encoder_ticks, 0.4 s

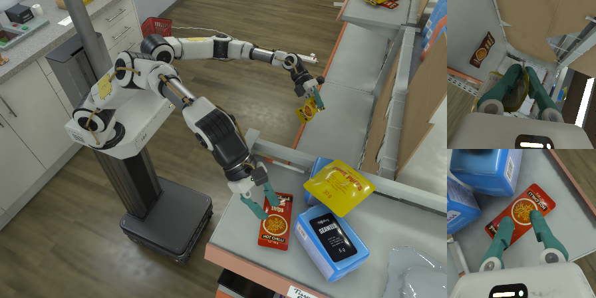R joints -17 42 -52 62 -138 -46 -14, 675 -315 394, 68 -21 -71, -30 -95 0, 24. L joints 59 105 102 73 114 -38 44, 682 247 204, 73 -57 -37, 29 -23 93, 1. Torso joints 800. Camera 743 -625 961, -30 56 -77, 90 43 -4
1856,2521,1451,2749,476,1527,1888,24,2719,3244,3208,2879,3341,1612,2550,1,800

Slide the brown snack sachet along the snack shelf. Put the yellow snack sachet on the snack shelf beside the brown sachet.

1856,2521,1451,2750,476,1527,1888,24,2719,3244,3208,2880,3341,1612,2551,0,800
